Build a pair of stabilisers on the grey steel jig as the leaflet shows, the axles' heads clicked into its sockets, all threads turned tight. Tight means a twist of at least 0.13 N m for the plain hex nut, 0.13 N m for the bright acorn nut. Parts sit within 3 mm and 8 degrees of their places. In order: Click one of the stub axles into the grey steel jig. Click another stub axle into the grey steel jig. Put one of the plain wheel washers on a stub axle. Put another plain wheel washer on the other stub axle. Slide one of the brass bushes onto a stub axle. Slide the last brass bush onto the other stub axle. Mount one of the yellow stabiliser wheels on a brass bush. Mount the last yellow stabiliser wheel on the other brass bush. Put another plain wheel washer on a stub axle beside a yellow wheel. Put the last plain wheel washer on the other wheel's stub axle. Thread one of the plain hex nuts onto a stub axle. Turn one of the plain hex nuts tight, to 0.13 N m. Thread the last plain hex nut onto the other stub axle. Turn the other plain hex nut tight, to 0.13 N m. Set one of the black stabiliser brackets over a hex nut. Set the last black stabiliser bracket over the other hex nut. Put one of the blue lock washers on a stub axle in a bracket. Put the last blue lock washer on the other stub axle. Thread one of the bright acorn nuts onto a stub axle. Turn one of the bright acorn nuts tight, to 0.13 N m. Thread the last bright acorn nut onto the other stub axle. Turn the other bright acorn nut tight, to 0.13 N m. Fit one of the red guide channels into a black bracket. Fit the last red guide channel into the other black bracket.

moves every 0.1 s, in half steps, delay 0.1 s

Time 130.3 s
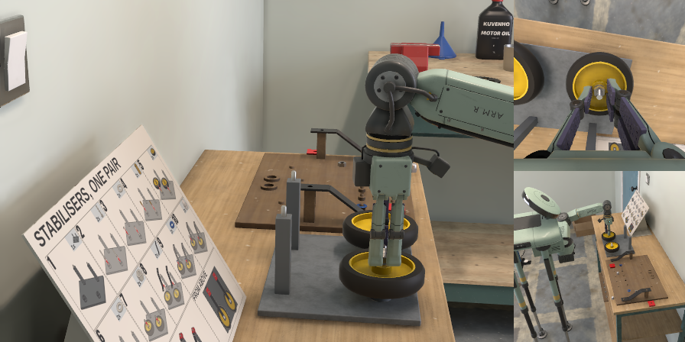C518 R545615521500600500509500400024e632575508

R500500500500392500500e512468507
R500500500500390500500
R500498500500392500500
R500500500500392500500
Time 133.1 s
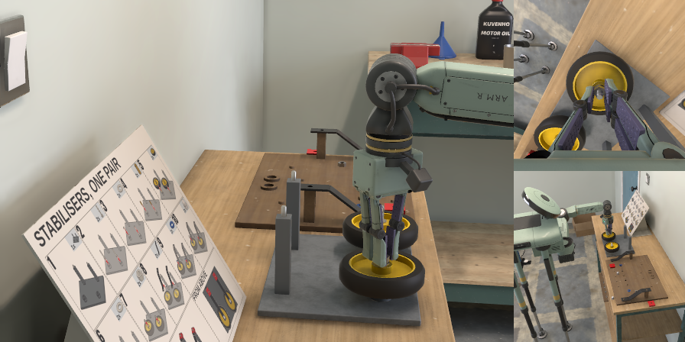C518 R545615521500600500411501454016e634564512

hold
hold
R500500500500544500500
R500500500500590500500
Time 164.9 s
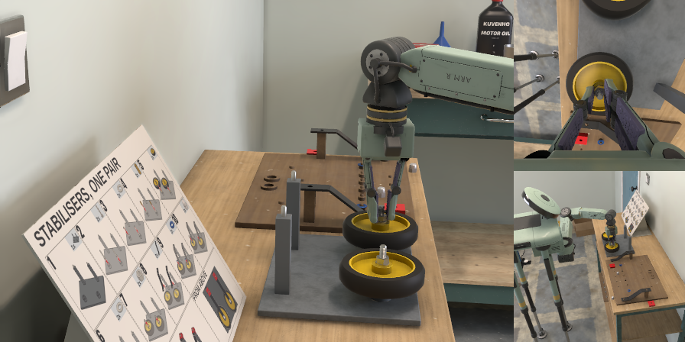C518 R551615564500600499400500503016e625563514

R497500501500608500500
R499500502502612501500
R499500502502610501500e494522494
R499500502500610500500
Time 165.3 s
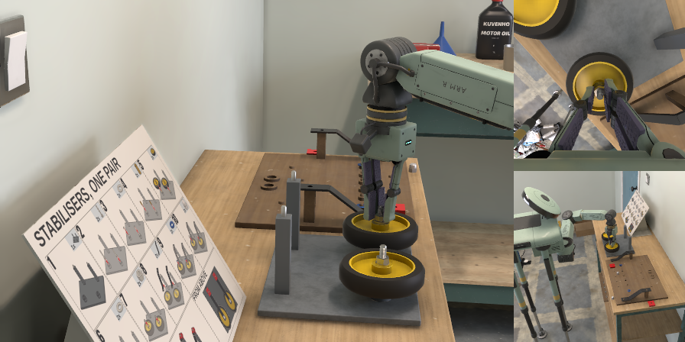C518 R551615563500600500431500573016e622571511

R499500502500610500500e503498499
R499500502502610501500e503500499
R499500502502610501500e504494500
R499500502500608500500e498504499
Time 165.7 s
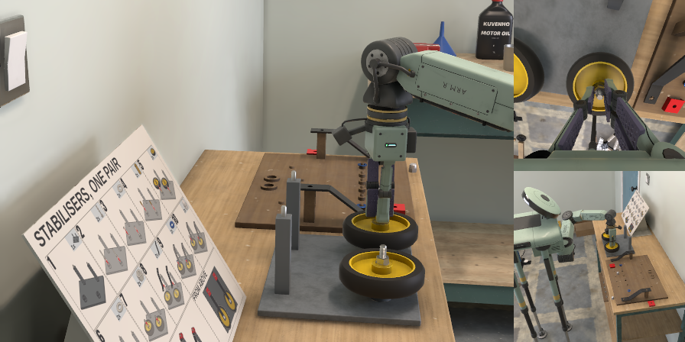C518 R550615563499600500505500600016e622572511

R501500503500610500500e502496501
R501500503500610500500e498506499
R501500503501610498500e498504499
R501500503501610498500e498504499
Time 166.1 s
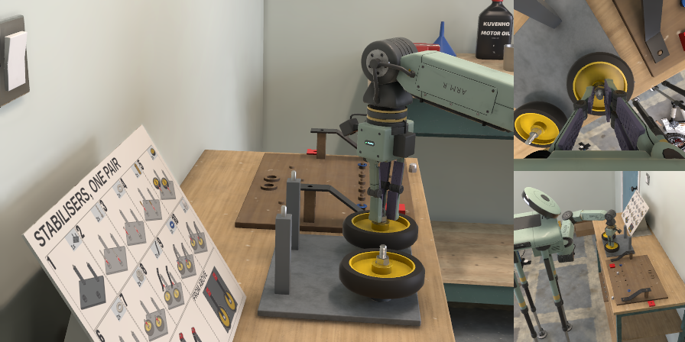C518 R550615563499600500576501565016e622572511

R502500501500608500500e502496501
R502500501500610500500e500502500
R502500501501610498500e500498500
R502500501501610498500e497500501
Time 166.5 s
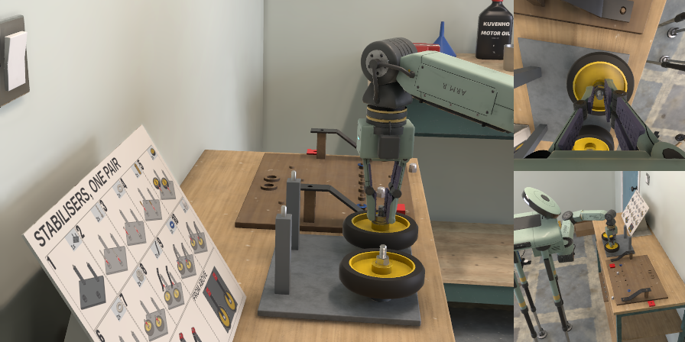C518 R550615563499600500600501491016e622573511

R502500501500610500500e502496501
R502500501500610500500e499498502
R502500501500610500500e499496502
R502500501500612500500e497500501
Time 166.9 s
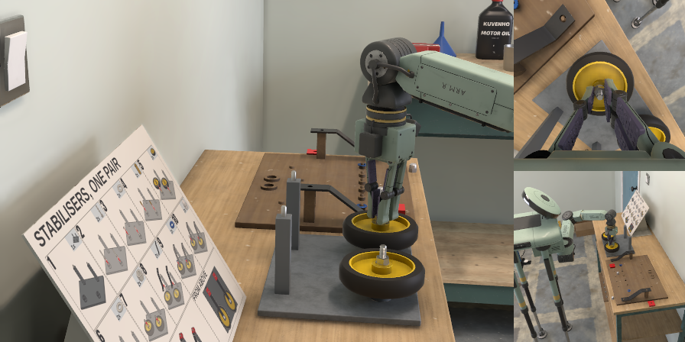C518 R550615564500600500563500422016e622572511

R503500499500608500500e498496503
R501500498500608500500e499500502
R501500498500610500500
R500500500500602500510
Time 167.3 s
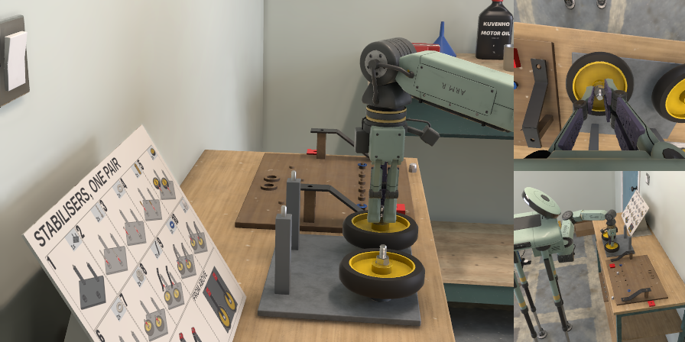C518 R550615564500600500487500401016e622572511

R500500500500564500508
R500500500500524500500
hold
R500500500500492500500
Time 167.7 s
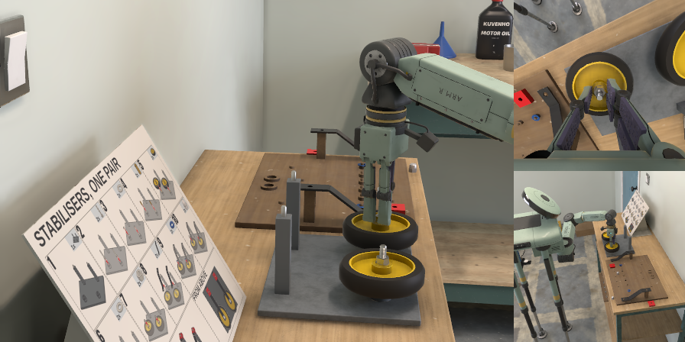C518 R550615564500600500450500413024e619577510

R500500500500452500500e510474504
R500500500500410500500
R500500500498390499500
R500500500500388500500
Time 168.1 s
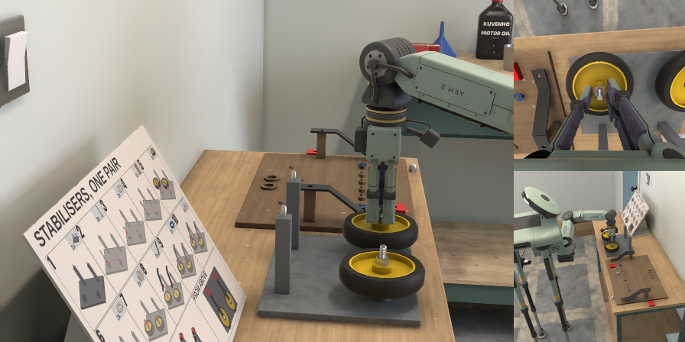C518 R550615564500600500492500400024e621573511

R500498500500386500500e523450512
R501498498500384500500e515468509
R500500500500388500500e507486504
R500500500500388500500e503498499
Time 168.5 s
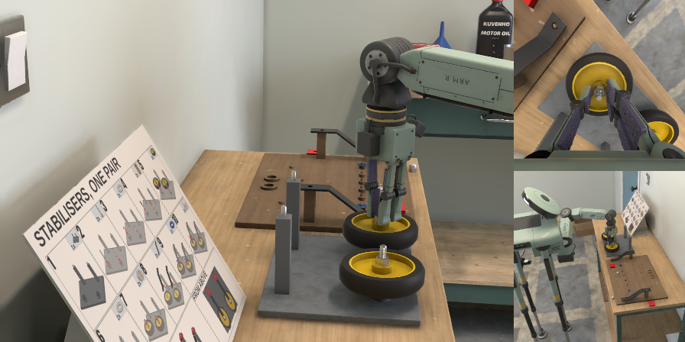C518 R551615564501600500568500427024e625564513

R500500500500386500500e504494500
R500500500500386500500e502506497
R500500500500386500500e501504498
R500500500500384500500e499506497
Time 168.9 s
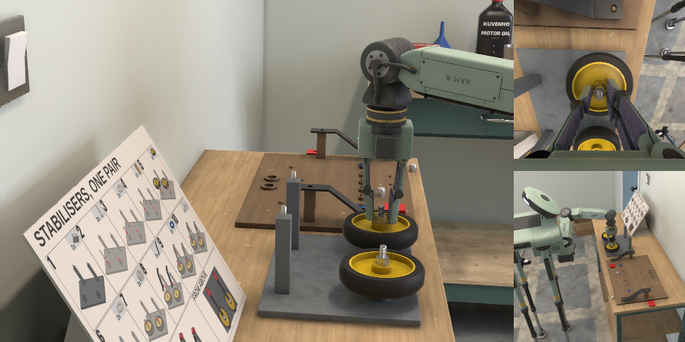C518 R551615564500600500600500502024e625564513

R500500500500386500500e503494502
R500500500500388500500e502496501
R500500500500388500500e498504499
R500500500500386500500e500500500
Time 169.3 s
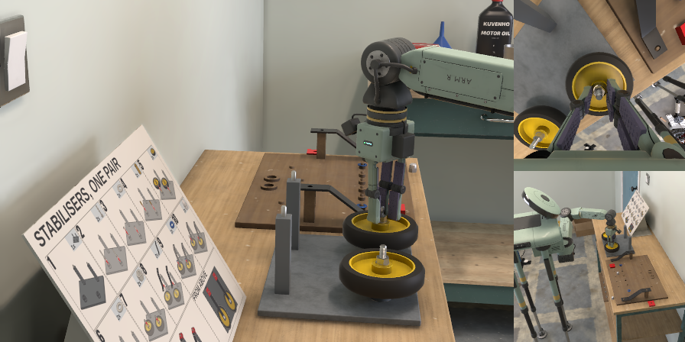C518 R550615564500600500565500576024e625563513

R500500500500386500500e497508498
R500500500500388500500e501494503
R500500500500386500500e499498502
R500500500500392500484e501492503
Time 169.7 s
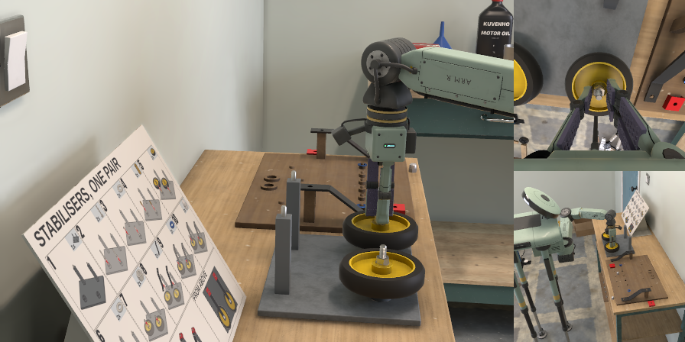C518 R550615564500600500489500599024e625564513

R500500500500432500500
R500500500500474500500
hold
hold
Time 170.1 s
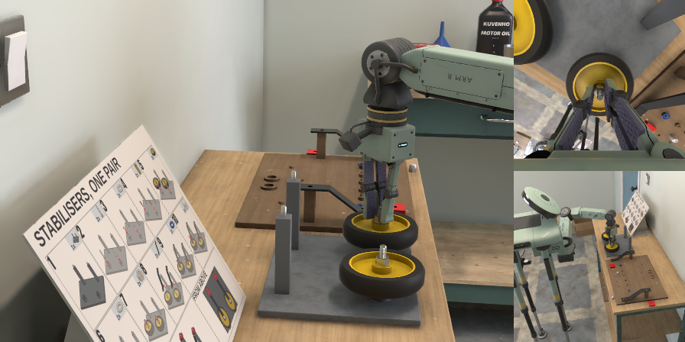C518 R551615563500600500449500586017e626562514

hold
R499500502500508500500
R499500502500542500500
R499500502500578500500
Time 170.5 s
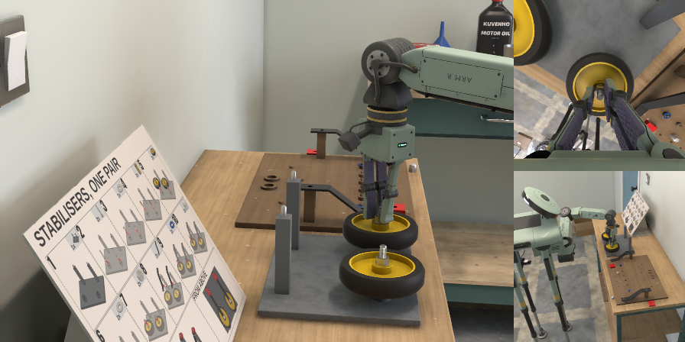C518 R551615563500600499454500589016e626562514

R499500502500596500500
R501500503500602500500
R501500503500602500500
R501500503501602498500e493518496
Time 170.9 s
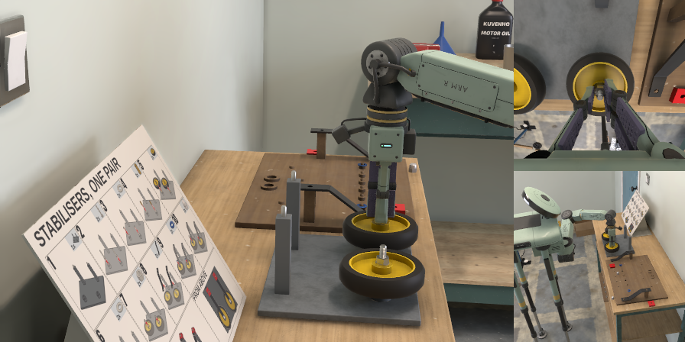C518 R550615563499600499519501598016e623570512

R501500503501602498500e497510498
R501500503500600500500e500502500
R501500503501602498500e501502498
R502500501501602498500e498506499
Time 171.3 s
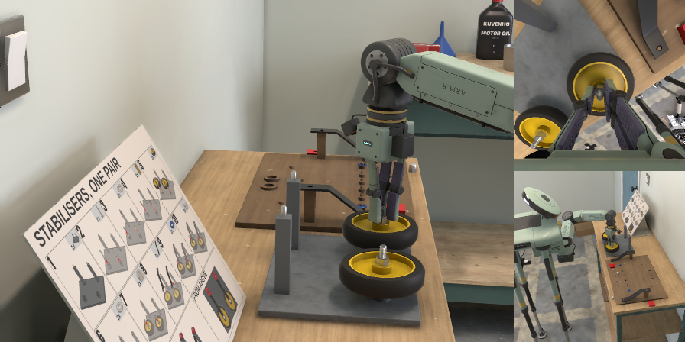C518 R550615563499600500579501561016e622573511

R502500501501602498500e500498500
R502500501500600500500e500498500
R502500501500602500500e503490502
R502500501501600498500
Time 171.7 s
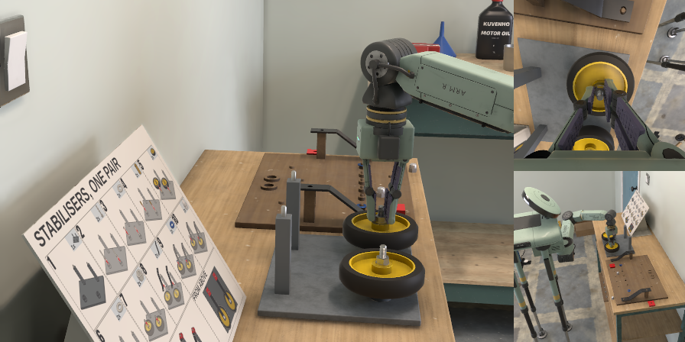C518 R550615564499600500600501492016e622572511

R502500501501596498500e500500500
R503500499500588500500e501494503
R503500499500572500500
R503500499498558499500
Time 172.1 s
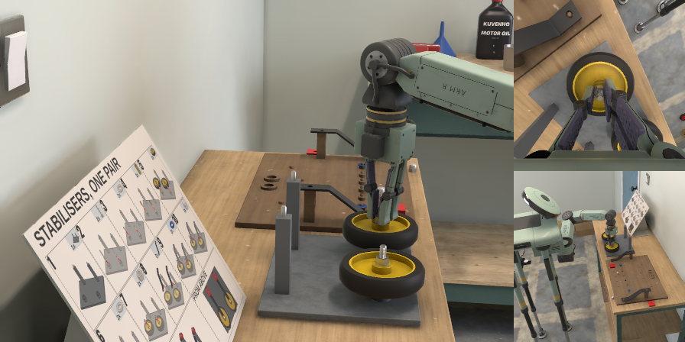C518 R550615564500600501574501432016e622572511

R503500499498546499500e500498500
R501500498500538500500e506478506
R501500498500522500500
hold
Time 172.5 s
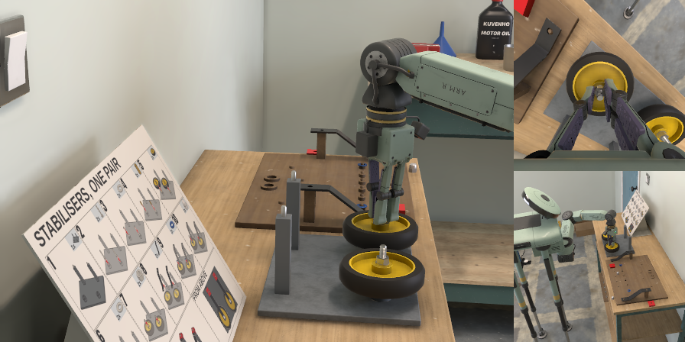C518 R550615564500600501549501413016e622572511

hold
R501500498498502499510
hold
hold
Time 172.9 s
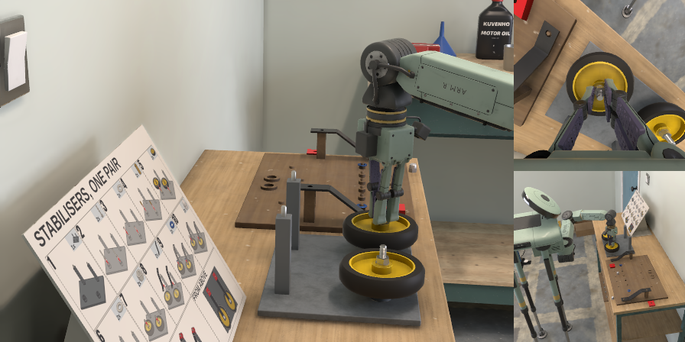C518 R550615564500600500548500412018e622571511

hold
R500494500
R499468502
R500442504500494500516
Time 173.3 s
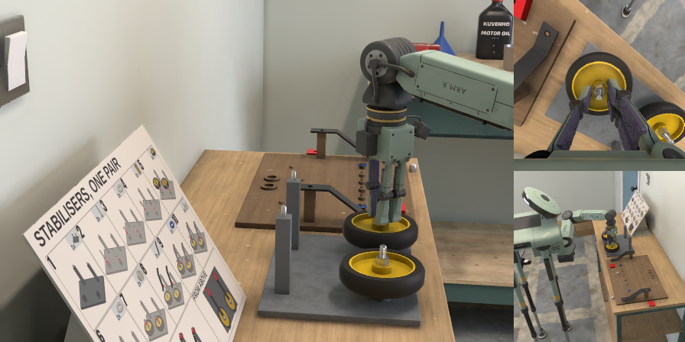C518 R550614563500600500548500412026e622571511

R497448517500466500500
R493468531500434500500e494444525
R489486538500418500500e487454525
R488494542500412500500e477476519
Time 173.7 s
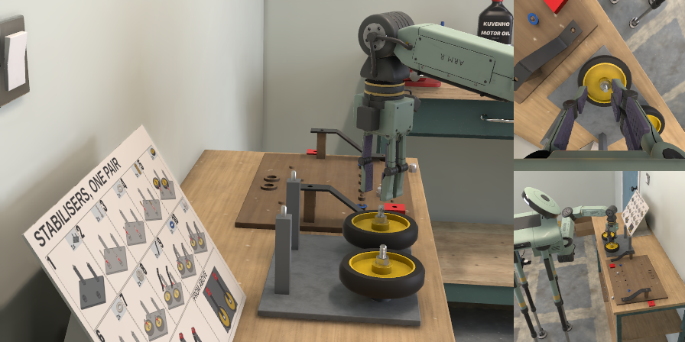C518 R549605568500600500573500432042e621563515

R488500542502412501500e467500512
R488502542502410501500e467502512
R489502540500412500500e467504512
R491504541500412500500e471494517
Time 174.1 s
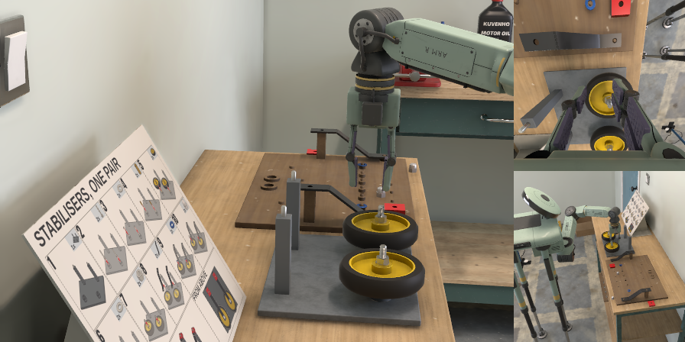C518 R547605577500600500599500490042e615560518

R490506543500410500500e469498516
R489506540500410500500e465504516
R489506540500412500500e467504515
R488508542502410501500e465508516
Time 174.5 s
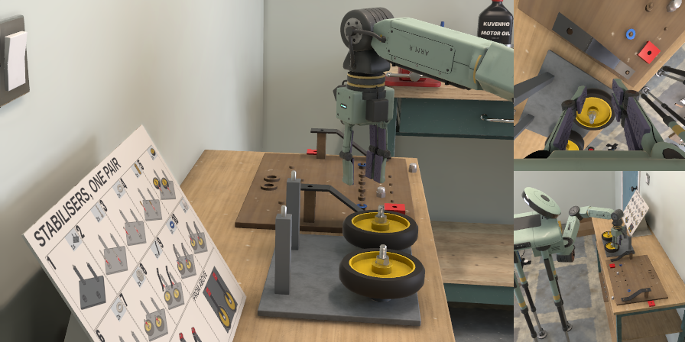C518 R544606585500600500585500552042e608559522

R488510542500410500500e465510516
R489514540500412500500e464510518
R491520537500420500500e473502517
R493524531500432500500e472516511
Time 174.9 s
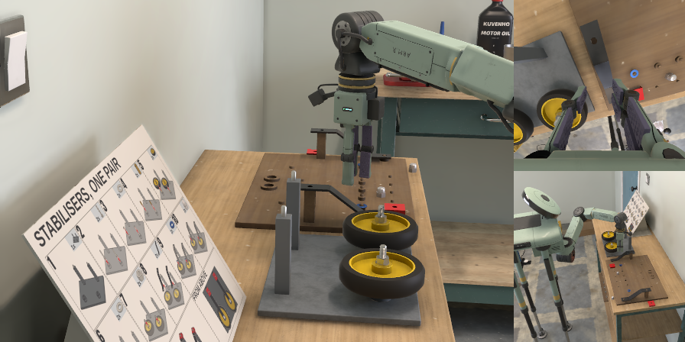C518 R542608594500600500537500593042e600561525

R496518518500458500500e479520504
R498512508
hold
R500502500
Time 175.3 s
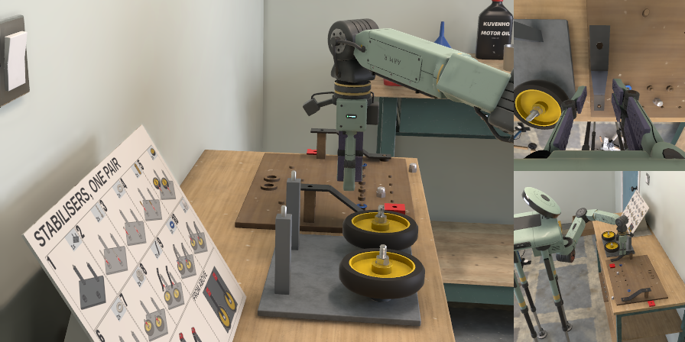C518 R541612597501600500512500599042e595563527

hold
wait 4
R501506498
R501516498501500503500
R500530500
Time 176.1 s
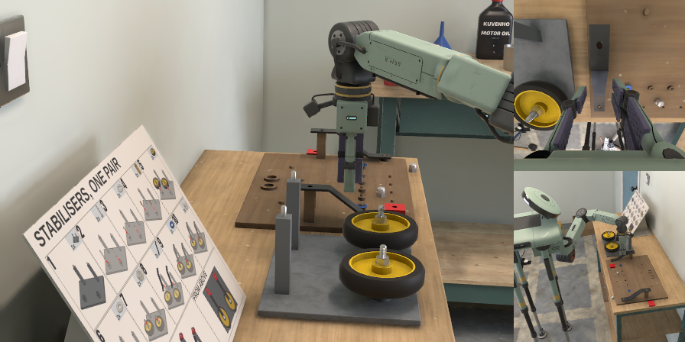C518 R541613597500600500512500599042e595564527

R500540500500500500500
R500544500
R500542500
R503530499
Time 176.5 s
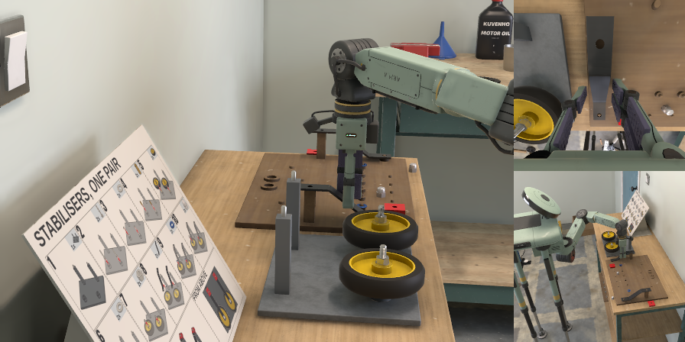C518 R541621597500600500512500599042e595567525

R500514500500500500460
R500506500500500500460
R500502500500500500460
R500500500500500500464
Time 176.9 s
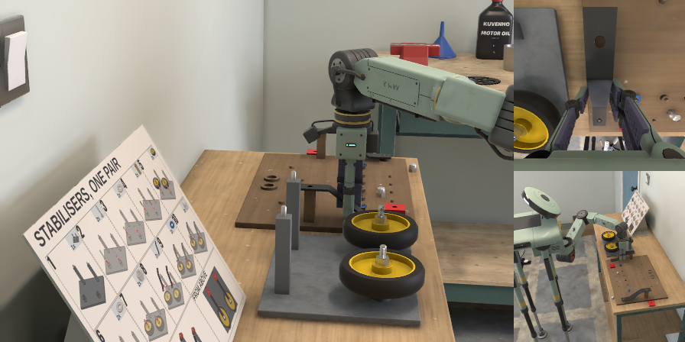C518 R541624597500600500512500599032e595569525

hold
hold
hold
hold
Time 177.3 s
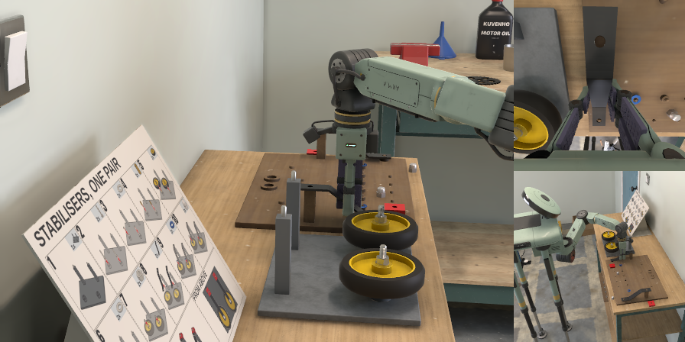C518 R541624597500600500512500599027e595569525

R500498500
R500490500
R499476497
R496450484
R492430463
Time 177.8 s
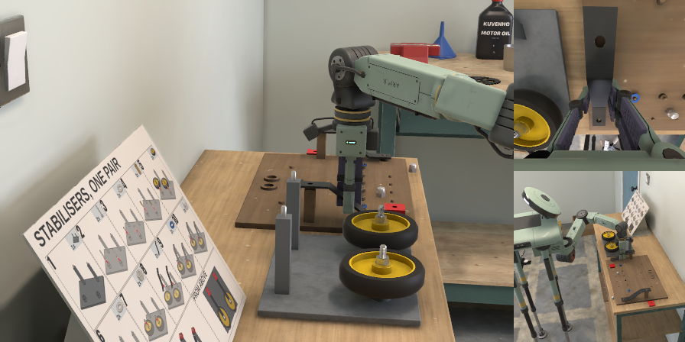C518 R541622597500600500512500599027e595568525

R487428433
R481436409
R476450394
R475460387
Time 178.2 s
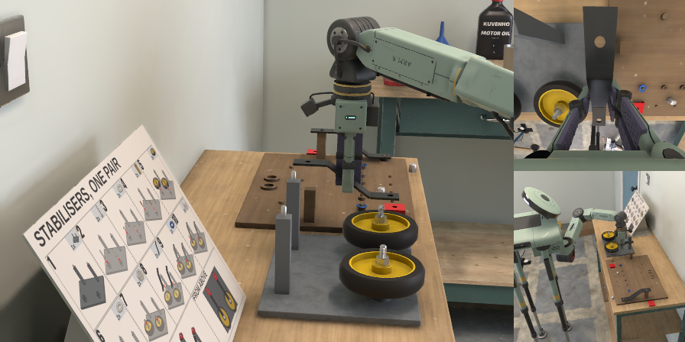C518 R538608584500600500512500599027e602564522

R473470383
R475476384
R472482380
R473488378
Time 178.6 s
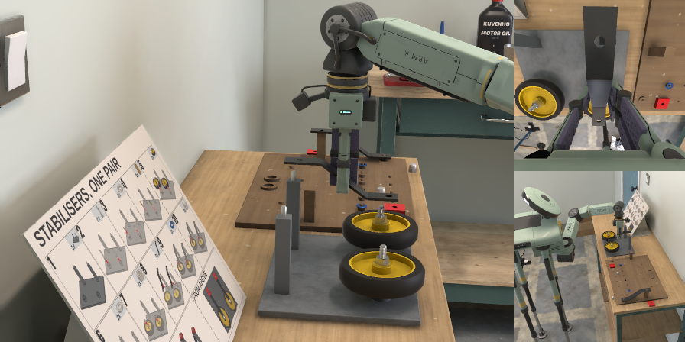C518 R534601560500600501512499599027e610565518

R474496381
R474502381
R476516401
R482526426
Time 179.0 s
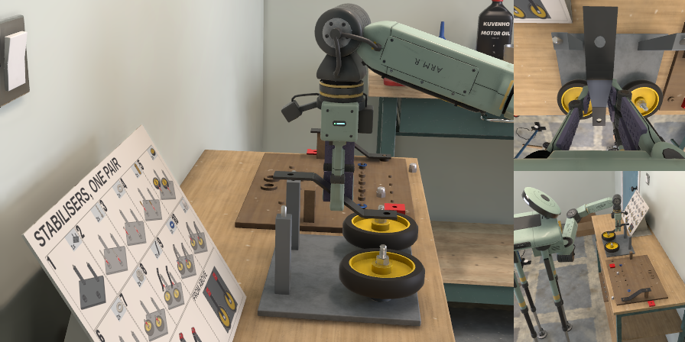C518 R529600534500600501512499599027e613567516

R489522460e505498499
R495512485e508486502
R500504500e505488503
hold
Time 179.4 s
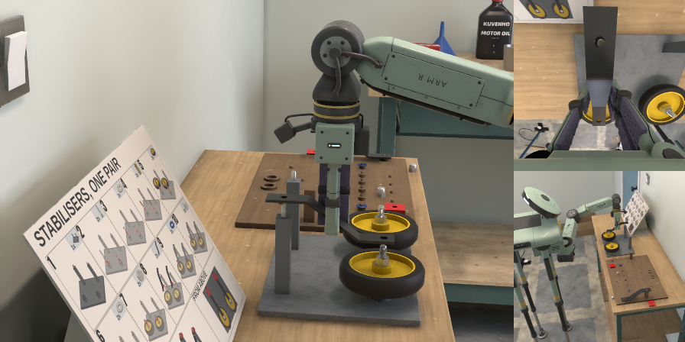C518 R527604523500600500512500599027e613568515

hold
hold
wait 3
R499504502
R501508503501498498500
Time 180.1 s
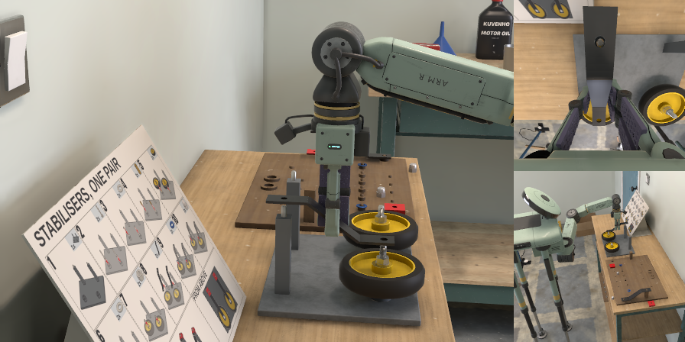C518 R527604523500600500512500599027e614567515

R501512503
R500512500
R500508500
hold
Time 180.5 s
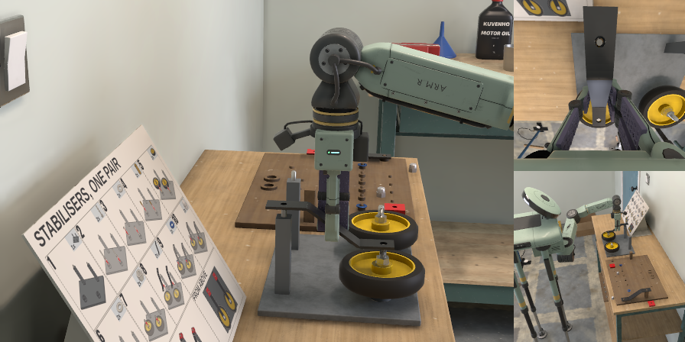C518 R527607524501600500511500599027e613568515

R500500500
hold
R500500500
R500510500
R500520500
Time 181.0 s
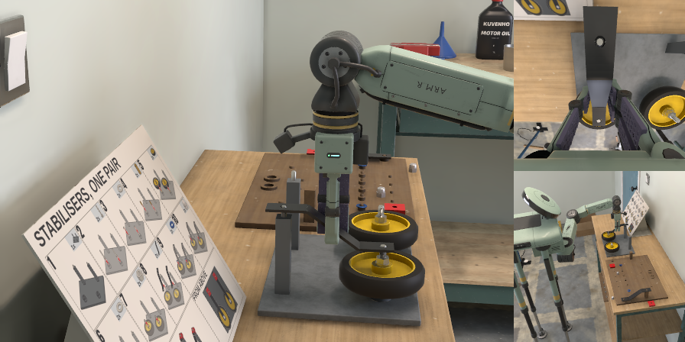C518 R527607524501600500511500599027e614569515

R500516500
R500506500
hold
hold
R500502500500500500513
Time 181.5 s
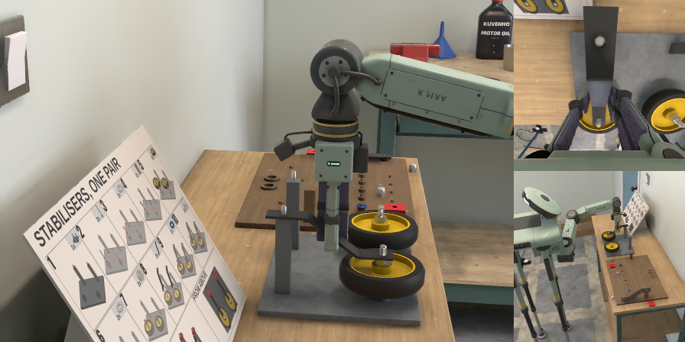C518 R527610524500600500511500599027e614570514

hold
hold
hold
hold
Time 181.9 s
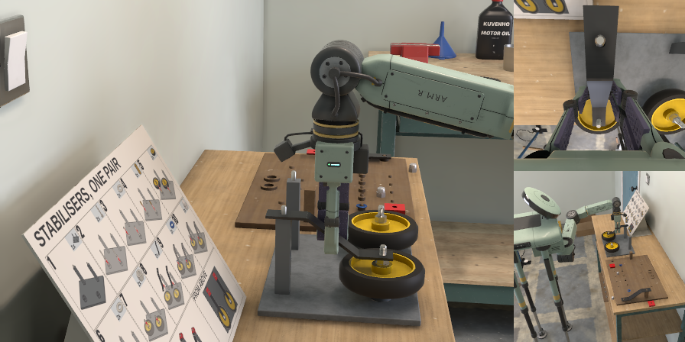C518 R527611524500600500511500599040e614570514

hold
R500488500
R500468500
R500448500
R500438500
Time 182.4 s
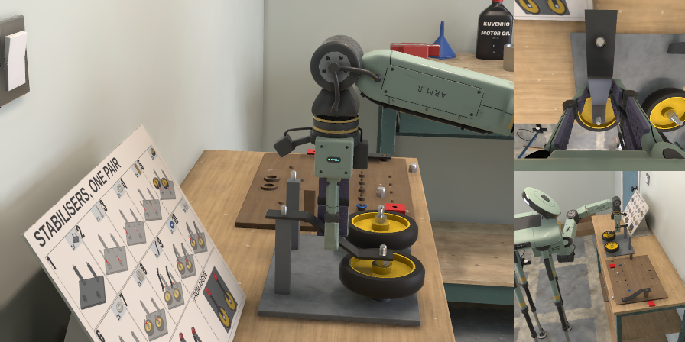C518 R527607524500600500511500599040e614569515

R505442522500512500503
R512460561500532500503
R518476598500550500500
R519488615500560500500
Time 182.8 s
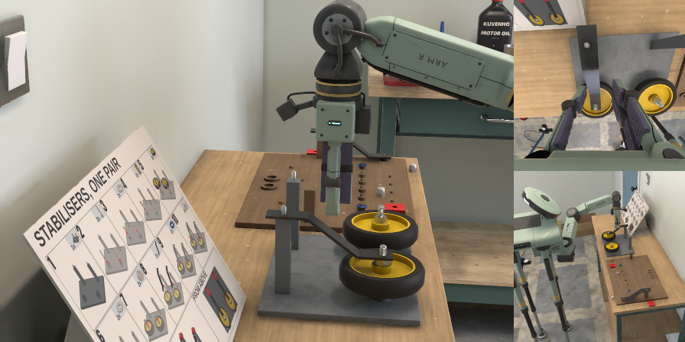C518 R528596529500600501522499598043e613564517

R521496623500564500500
R521500623501564498500
R523502624501564498500
R522504626501564498500
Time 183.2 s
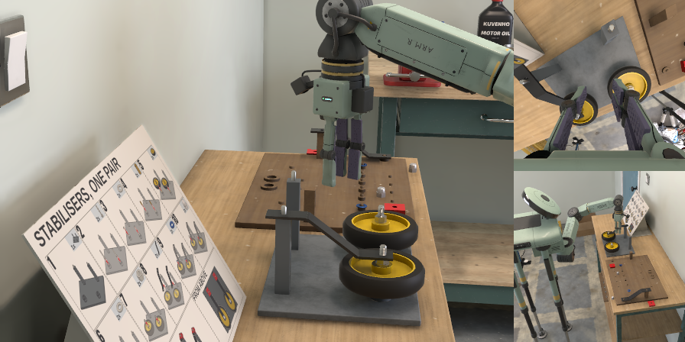C518 R532594554500600500562500578043e609563519

R521504623501562498500
R522504621503562499500
R523506624502566501500
R523506624500564500500
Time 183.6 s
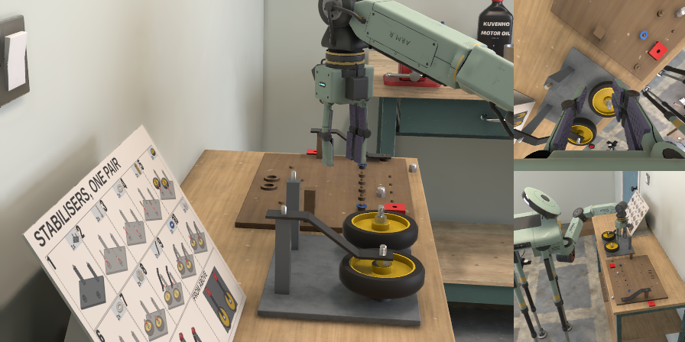C518 R535595581500600500591500542043e599564525

R522508626501564498500
R521508623503562499500
R521508623503564499500
R522508621502564501500
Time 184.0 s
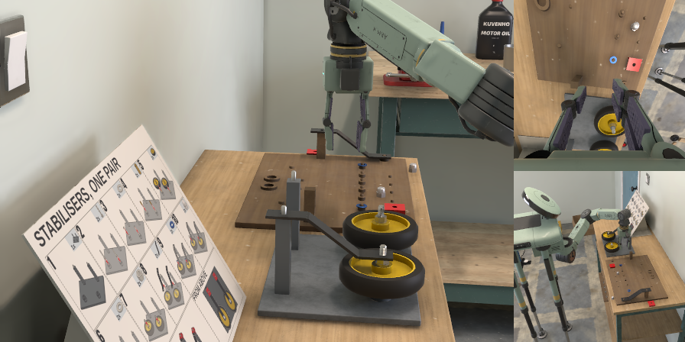C518 R539597608500600499600500495043e585564536

R522510621500564500500
R522512621500562500500
R521512623503562499500
R522512621503562499500
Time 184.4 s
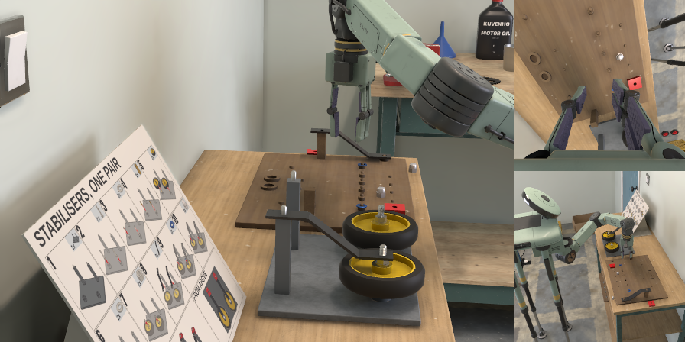C518 R543599634500600499587499450043e571565553

R520512620502562501500
R521514623502564501500
R522516621502564501500
R521518618502562501500
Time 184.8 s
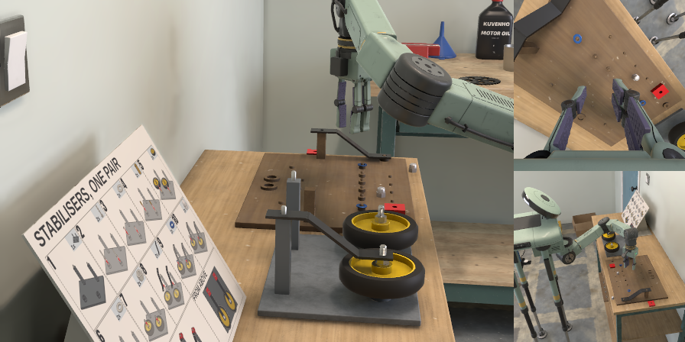C518 R547601660500600499554499416043e562567576

R520520620502560501500
R520524620502560501500
R517528606502554501500
R515534587502546501500
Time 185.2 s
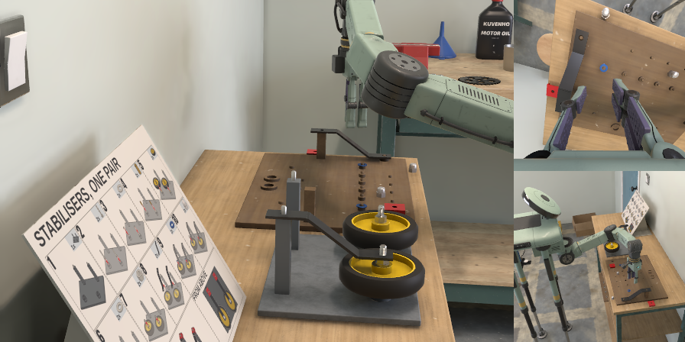C518 R551606686500600499512499401043e559570600

R508530556502530501500e508502545
R502520524e506488513
R498508503502502501500e502488492
hold
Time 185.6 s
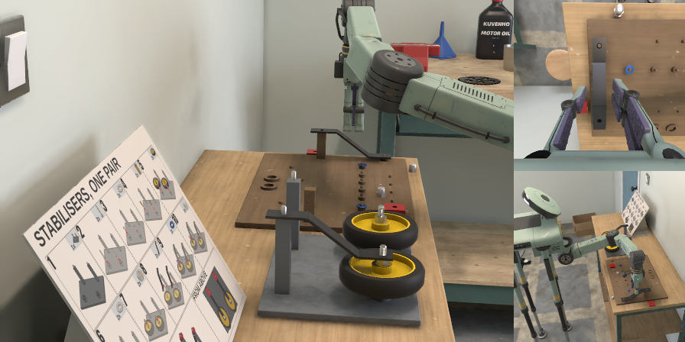C518 R553612699500600499488499401043e560571612

hold
hold
hold
hold
hold
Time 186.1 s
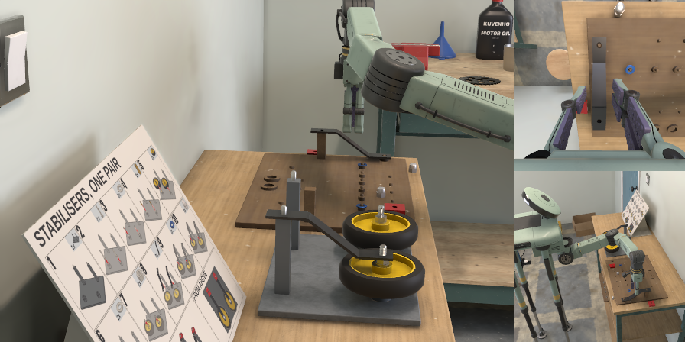C518 R553612699500600500488500401043e560570611

hold
R500506500
R500516500
R500528500
R500538500
R500544500
